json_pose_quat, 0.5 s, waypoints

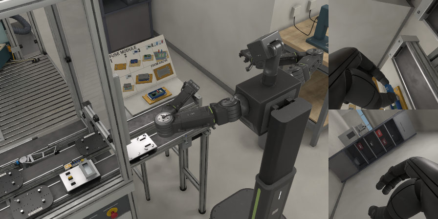R 524 -298 189, 57 -28 -78, 81 3 58, 26, tips 13 20 104, 20 58 105, 5 59 105, -8 34 55, -18 33 50. L 458 193 164, 55 27 -79, -34 94 8, 7, tips 13 -26 105, 13 -52 106, 6 -38 53, -8 -36 47, -18 -35 43. Base. Camera -793 1043 1420, 65 -36 -67, -53 -84 -6
{"right": {"position": [0.524, -0.298, 0.189], "rotation": [0.313, 0.685, 0.648, 0.118], "gripper": 0.026, "thumb": [0.013, 0.020, 0.104], "index": [0.020, 0.058, 0.105], "middle": [0.005, 0.059, 0.105], "ring": [-0.008, 0.034, 0.055], "little": [-0.018, 0.033, 0.050]}, "left": {"position": [0.458, 0.193, 0.164], "rotation": [0.309, -0.151, 0.934, 0.095], "gripper": 0.007, "thumb": [0.013, -0.026, 0.105], "index": [0.013, -0.052, 0.106], "middle": [0.006, -0.038, 0.053], "ring": [-0.008, -0.036, 0.047], "little": [-0.018, -0.035, 0.043]}, "base": [0.000, 0.000, 0.000]}

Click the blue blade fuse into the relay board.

{"right": {"position": [0.523, -0.297, 0.189], "rotation": [0.314, 0.684, 0.647, 0.117], "middle": [0.006, 0.059, 0.105], "ring": [-0.009, 0.034, 0.055], "little": [-0.018, 0.033, 0.049]}, "left": {"position": [0.457, 0.194, 0.165], "rotation": [0.310, -0.151, 0.934, 0.094], "gripper": 0.000, "thumb": [0.014, -0.041, 0.100], "index": [0.016, -0.037, 0.101], "little": [-0.018, -0.034, 0.043]}, "base": [0.012, -0.015, 0.013]}
